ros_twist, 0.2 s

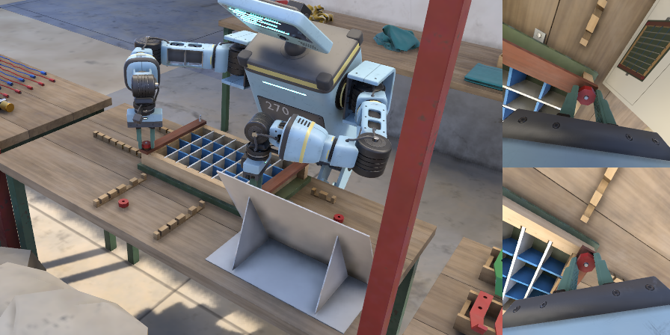R 483 -324 78, 0 0 -100, 69 -72 0, 29. L 485 120 78, 0 1 -100, 97 25 0, 29. Base. Camera 1617 846 960, -72 -47 -51, -58 82 5

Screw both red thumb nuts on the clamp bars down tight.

right_twist: {linear: {x: -0.002, y: 0.000, z: -0.001}, angular: {x: 0.04, y: 0.02, z: -1.93}}
right_gripper: {position: 0.000}
left_twist: {linear: {x: 0.000, y: 0.000, z: 0.000}, angular: {x: 0.02, y: 0.02, z: -1.99}}
left_gripper: {position: 0.000}
cmd_vel: {linear: {x: 0.000, y: 0.000}, angular: {z: 0.00}}
